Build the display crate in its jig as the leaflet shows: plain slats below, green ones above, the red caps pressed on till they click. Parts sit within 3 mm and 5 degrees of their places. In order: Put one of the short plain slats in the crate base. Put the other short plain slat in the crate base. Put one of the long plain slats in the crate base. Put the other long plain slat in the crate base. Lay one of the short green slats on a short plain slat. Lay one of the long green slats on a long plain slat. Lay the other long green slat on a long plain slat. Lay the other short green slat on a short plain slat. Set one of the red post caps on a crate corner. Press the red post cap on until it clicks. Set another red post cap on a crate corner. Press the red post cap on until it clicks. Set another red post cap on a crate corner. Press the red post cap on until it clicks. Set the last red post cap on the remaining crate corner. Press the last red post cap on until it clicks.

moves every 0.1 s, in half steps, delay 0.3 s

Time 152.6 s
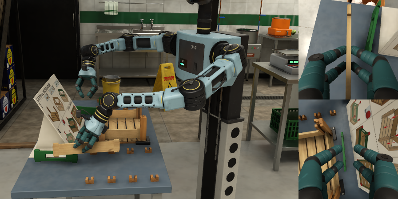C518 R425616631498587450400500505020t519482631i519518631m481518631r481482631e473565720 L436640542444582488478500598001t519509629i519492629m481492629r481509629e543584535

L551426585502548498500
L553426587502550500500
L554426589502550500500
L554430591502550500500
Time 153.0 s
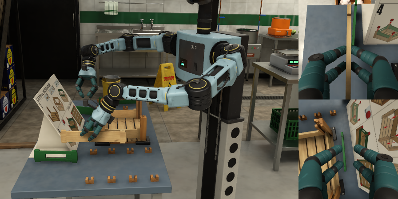C518 R426616631498587450400500505020t519482631i519518631m481518631r481482631e473565720 L442630554443582500500500600001t519509629i519492629m481492629r481509629e547581529

L554440593502550498500
L554450597502550498500
L559466600502550498500
L559476604502550498500
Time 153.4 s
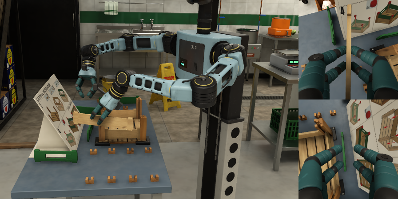C518 R426616631498587450400500505020t519482631i519518631m481518631r481482631e473565720 L450619569445582516527499596001t519509629i519492629m481492629r481509629e550577526

L562486608502550498500
L562492610502550500500
L564498612502550500500
L564500612502550500500
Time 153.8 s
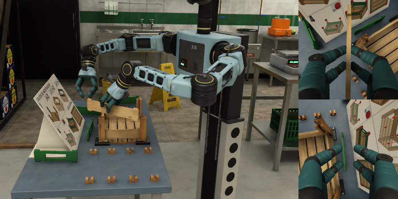C518 R426616631498587450400500505020t519482631i519518631m481518631r481482631e473565720 L459614586452582530552499586001t519509629i519492629m481492629r481509629e549576526

L564502610502548498500
L564504610502548498500
L562506610500548498500
L562510612500550500500
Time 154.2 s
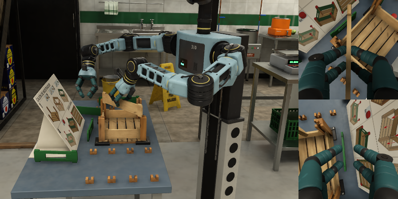C518 R426616631497587450400500505020t519482631i519518631m481518631r481482631e473565720 L469613604462582542573498568001t519509629i519492629m481492629r481509629e545578530

L562510610502550500500
L562512610502550500500
L562512608502548500500
L561514606502546500500
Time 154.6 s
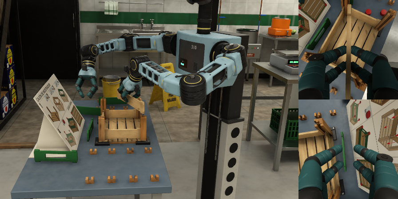C518 R425616631497587450400500505020t519482631i519518631m481518631r481482631e473565720 L478615623476583551589498546001t519509629i519492629m481492629r481509629e539580537

L551520587502538500500
L539526564500528500500
L524522536500516500500
hold
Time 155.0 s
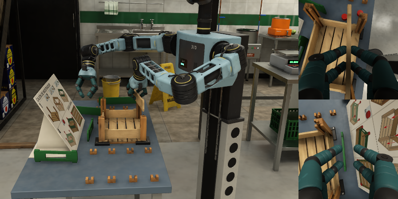C518 R425616631497587450400500505020t519482631i519518631m481518631r481482631e473565720 L488617641490582556598497521001t519509629i519492629m481492629r481509629e532582546

Lt500476485m500538468
hold
L502500500
hold
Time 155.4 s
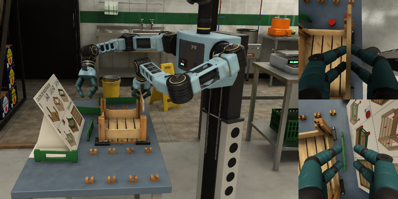C518 R425616631497587450400500505020t519482631i519518631m481518631r481482631e473565720 L492621647496582556599497511001t519509629i519492629m481492629r481509629e531583549

L502502500
L502508500
L504518500500500502500
L504526502
L504536500
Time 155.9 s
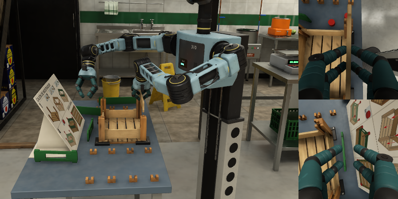C518 R425616631497587450400500505020t519482631i519518631m481518631r481482631e473565720 L491621647496582557599497511001t519509629i519492629m481492629r481509629e531583550

L502544500
L502558500
L502572500
L504584500
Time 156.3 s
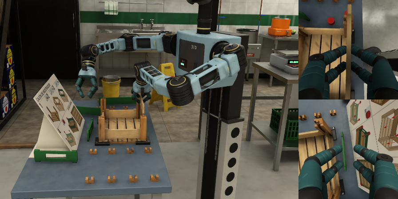C518 R426616631497587450400500505020t519482631i519518631m481518631r481482631e473565720 L491627648495582557599498511001t519509629i519492629m481492629r481509629e532586550

L504590500
L504590500
L504584500
L504570498
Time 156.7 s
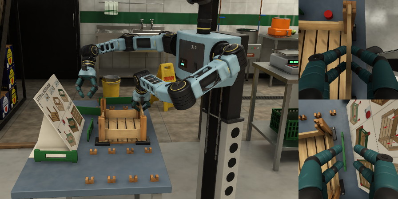C518 R426616631497587450400500505020t519482631i519518631m481518631r481482631e473565720 L491640648496582557599498511001t519509629i519492629m481492629r481509629e534591551

L504550498
L504530500
hold
L502504500t500487494i500521488m500522487r500478488
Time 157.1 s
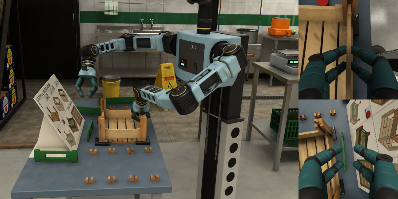C518 R425616631497587450400500505020t519482631i519518631m481518631r481482631e473565720 L491652647496582557599498511001t519509629i519492629m481492629r481509629e536595553

Lt500499500i500499500m500500501r500501500
Lt500502500i500498500m500498500r500502500
Lt500504500i500496500m500496500r500504500
L502502500
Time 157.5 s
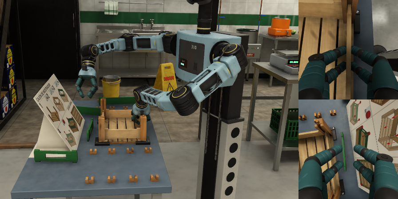C518 R426616631497587450400500505020t519482631i519518631m481518631r481482631e473565720 L492653647495582557599498511002t519510629i519491629m481491629r481510629e536596554

hold
Li500497500m500497500r500502500
Lt500503501i500496501m500496501r500503501
Lt500503502i500495502m500495502r500504502
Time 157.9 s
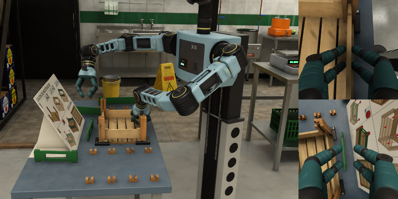C518 R425616631498587450400500505020t519482631i519518631m481518631r481482631e473565720 L491654648495582557599498511010t519514629i519488629m481488629r481513629e536596554

Lt500504502
Li500497501m500497501r500503501
hold
hold
L504488500
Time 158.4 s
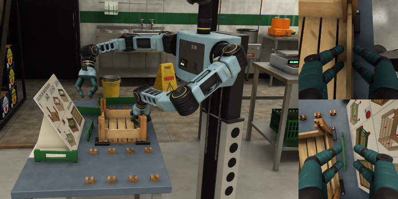C518 R425616631497587450400500505020t519482631i519518631m481518631r481482631e473565720 L491654647495582557599498511019t519518631i519483631m481482631r481517631e536596554

L504472500
L502446500
L502420500
L504400498
L504386498
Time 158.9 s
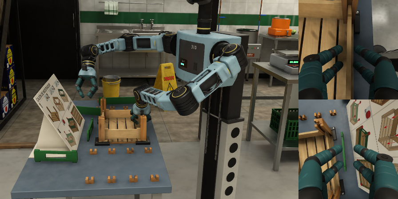C518 R426616631497587450400500505020t519482631i519518631m481518631r481482631e473565720 L492651648495582557599498511020t519518631i519482631m481482631r481518631e536595553

L504382498
L504384500
L502396500
L502412500
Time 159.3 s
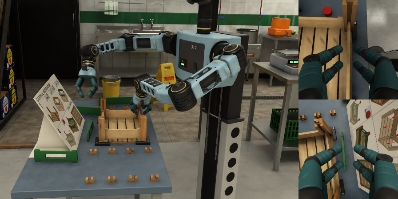C518 R425616631498587450400500505020t519482631i519518631m481518631r481482631e473565720 L491635647495582557599498511020t519518631i519482631m481482631r481518631e533588550

L504440500
hold
hold
hold
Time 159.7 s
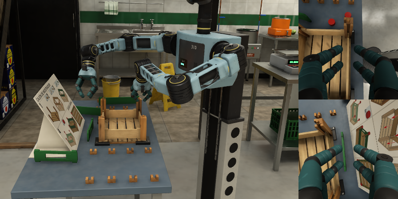C518 R426616631497587450400500505020t519482631i519518631m481518631r481482631e473565720 L491619647495582556599498511020t519518631i519482631m481482631r481518631e530581549

hold
hold
B500499496
B499495484
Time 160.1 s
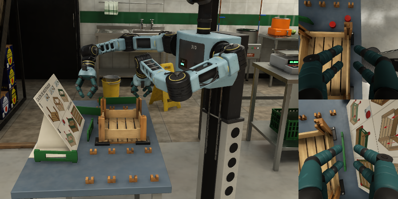C518 R425616631497587450400500505020t519482631i519518631m481518631r481482631e473565720 L492616647495582557599498511020t519518631i519482631m481482631r481518631e530580549

B498490468
B496486454
B495482443
B494480435
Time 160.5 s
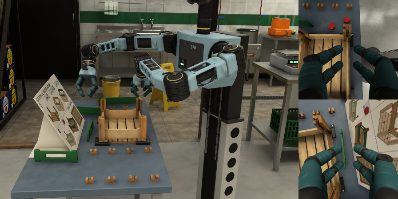C518 R425616640495587451401500510020t519482631i519518631m481518631r481482631e476565727 L492616653498582557600498506020t519518631i519482631m481482631r481518631e525581554

B494480433
B495481435
B496482442
B496486453
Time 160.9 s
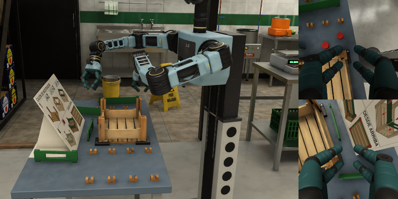C518 R426616678486587452404500529020t519482631i519518631m481518631r481482631e493565753 L494617678509582556599498487020t519518631i519482631m481482631r481518631e508581573

B497490468
B499495484
hold
hold
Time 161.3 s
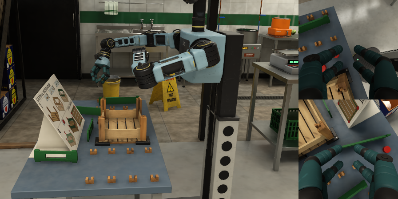C518 R431616706479587455409500542020t519482631i519518631m481518631r481482631e509565770 L499617696517582554596498473020t519518631i519482631m481482631r481518631e497581590

hold
hold
hold
hold
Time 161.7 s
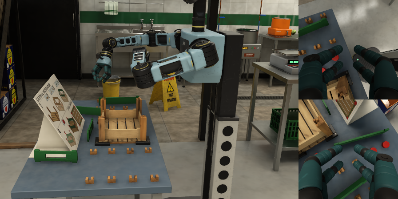C518 R432616706479587455410500543020t519482631i519518631m481518631r481482631e509565770 L499617696518582554596498472020t519518631i519482631m481482631r481518631e497581591

hold
L502498496
hold
hold
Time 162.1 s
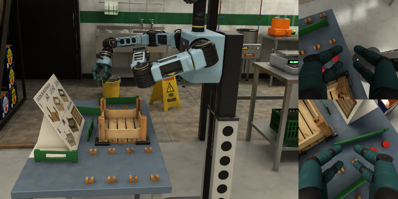C518 R432616707479587455410500543020t519482631i519518631m481518631r481482631e509565770 L499617696517582554596498472020t519518631i519482631m481482631r481518631e497581591

hold
L490502485
L477508468
L454514443498498500500
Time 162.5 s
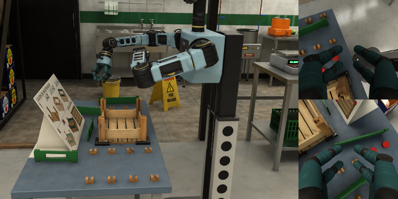C518 R432616707479587455410500543020t519482631i519518631m481518631r481482631e509565770 L499616696517582554596498472020t519518631i519482631m481482631r481518631e497580591

L438520422496496500500
L424522407492494503500
L419522402488492503500
L415522402486490503500
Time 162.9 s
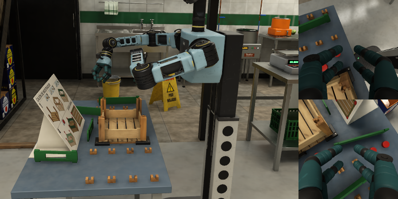C518 R432616707479587455410500543020t519482631i519518631m481518631r481482631e509565770 L493618689517583554596498473020t519518631i519482631m481482631r481518631e498581585

L415522402484488504500
L415522400484488504500
L415522400484488504500
L415522398484488504500
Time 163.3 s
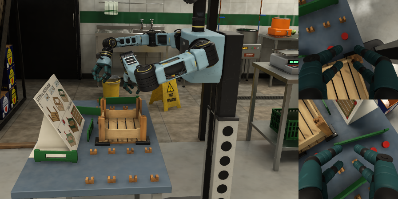C518 R432616707479587455410500543020t519482631i519518631m481518631r481482631e510565770 L479622673513586549598498478020t519518631i519482631m481482631r481518631e500580575

L415522400482486504500
L417522400482486504500
L417522400482486504500
L417522400482488504500
